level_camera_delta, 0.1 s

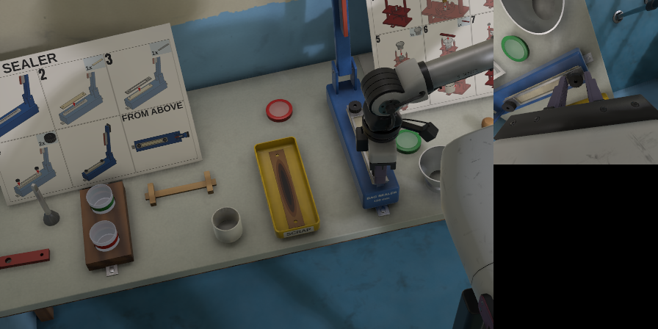R 119 1288 927, -1 100 0, -2 0 -100, 32. Camera 1384, -8 80 59, 99 10 0

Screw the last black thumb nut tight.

R500500500500500500468
